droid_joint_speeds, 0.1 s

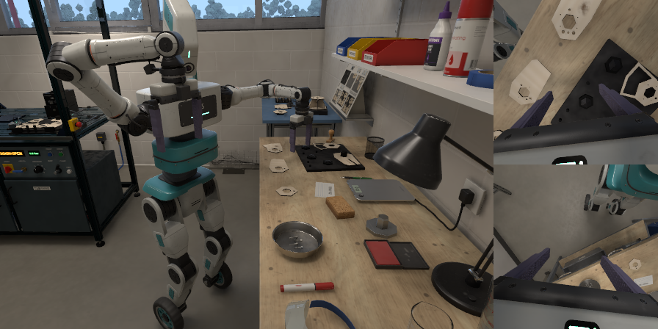R joints -14 137 37 99 -43 95 -147, 378 -294 307, 0 0 -100, 0 100 0, 128. L joints 75 86 -71 110 89 -94 17, 371 451 59, 0 2 -100, 12 99 2, 116. Torso joints 388. Base. Camera 1037 -814 592, -57 71 -41, 79 62 -2

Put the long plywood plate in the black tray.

[0.00, -0.02, -0.01, 0.04, -0.02, -0.03, 0.01, 0.00, 0.14, -0.28, -0.16, 0.71, -0.01, -0.01, -0.27, 0.09, 0.013, 0.000, 0.000, 0.00]
